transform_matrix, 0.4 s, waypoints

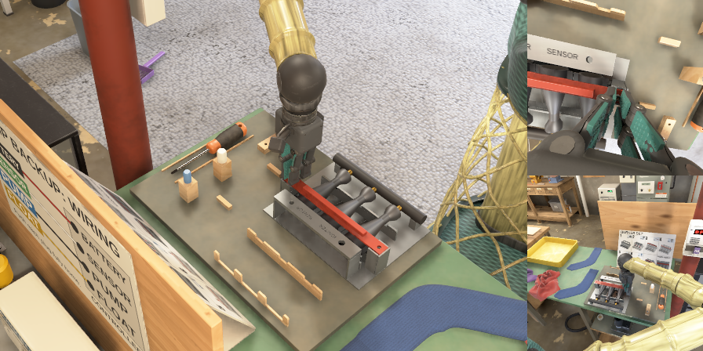R 607 -406 99, -1 0 -100, -34 -94 1, 9. Camera 1481 71 1108, -59 -37 -72, -54 84 1
matrix: 0.942 -0.337 -0.013 0.607 -0.337 -0.942 -0.004 -0.406 -0.011 0.008 -1.000 0.099; gripper: 0.009

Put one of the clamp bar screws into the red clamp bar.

matrix: 0.578 -0.816 -0.013 0.612 -0.816 -0.578 0.000 -0.403 -0.007 0.011 -1.000 0.097; gripper: 0.000
